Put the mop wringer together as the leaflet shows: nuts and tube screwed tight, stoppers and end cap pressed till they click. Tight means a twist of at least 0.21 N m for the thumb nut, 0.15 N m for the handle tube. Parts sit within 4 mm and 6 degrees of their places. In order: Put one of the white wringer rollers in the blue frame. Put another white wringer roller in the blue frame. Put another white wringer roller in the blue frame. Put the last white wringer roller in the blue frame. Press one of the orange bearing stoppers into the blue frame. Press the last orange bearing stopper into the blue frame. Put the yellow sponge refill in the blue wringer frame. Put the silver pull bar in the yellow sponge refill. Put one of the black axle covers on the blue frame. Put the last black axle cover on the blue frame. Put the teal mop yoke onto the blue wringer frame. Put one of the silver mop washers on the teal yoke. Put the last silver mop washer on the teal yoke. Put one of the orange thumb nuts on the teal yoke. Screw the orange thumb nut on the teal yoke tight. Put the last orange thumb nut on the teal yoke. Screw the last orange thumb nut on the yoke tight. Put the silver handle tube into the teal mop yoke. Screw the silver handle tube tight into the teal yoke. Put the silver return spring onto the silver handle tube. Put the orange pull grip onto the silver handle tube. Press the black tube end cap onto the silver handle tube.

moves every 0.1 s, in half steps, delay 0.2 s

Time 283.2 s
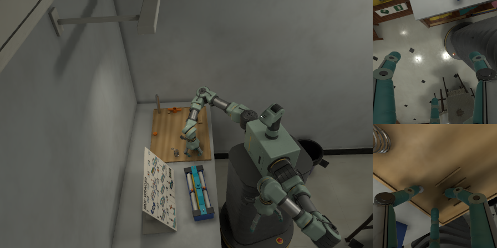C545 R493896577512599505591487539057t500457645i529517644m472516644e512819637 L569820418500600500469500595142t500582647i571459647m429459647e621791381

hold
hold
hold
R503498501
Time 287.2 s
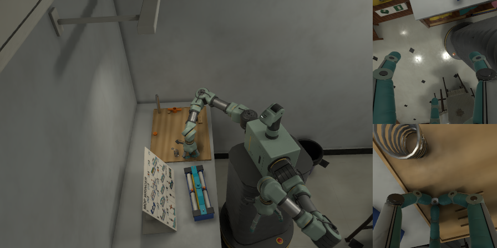C545 R485901574500600500578500562015t500484632i513508632m487507632e511820636 L570820418500600500469500595142t500582647i571459647m429459647e621791381

R501498502t500500499i498498498m502498498
R501492502t500502497i496497496m504497496
R501484502
R503476501t500503498i496498497m504498497
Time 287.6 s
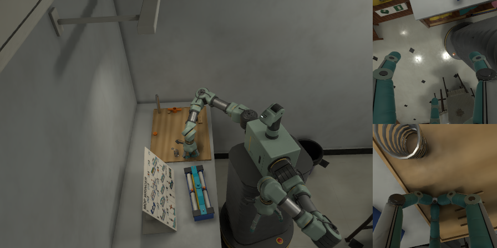C545 R485900574500600500578500562012t500486633i512507633m489507633e511820636 L570820418500600500469500595142t500582647i571459647m429459647e621791381

R503470501
R503468501
R501464502i497498498
R501460502
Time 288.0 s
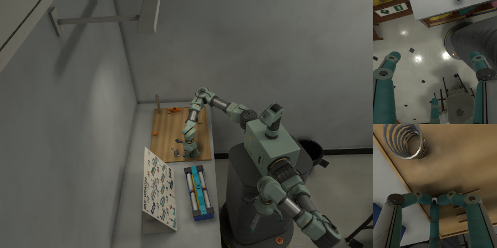C545 R485898574500600500578500562012t500485632i512507632m488506632e511819636 L569820418500600500469500595142t500582647i571459647m429459647e621791381

R501458502
R503458501
R503470501
hold
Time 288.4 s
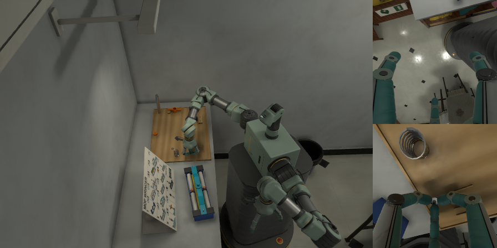C545 R485891574500600500578500562012t500485632i512507632m488506632e512816638 L569820418500600500469500595142t500582647i571459647m429459647e621791381

hold
hold
hold
R500484471500494500500
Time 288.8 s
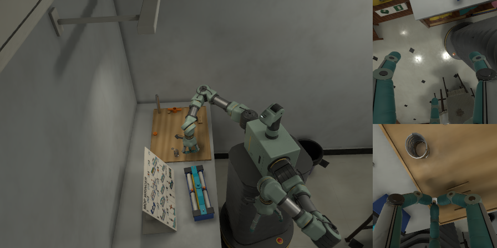C545 R485888574500600500578500562012t500485632i512507632m488506632e513815638 L569820418500600500469500595142t500582647i571459647m429459647e621791381

R496470440500488500500e455482451
R495456405500482500500e435472428
R493448387500480500500
R495444374500476500500
R499442369500474500500
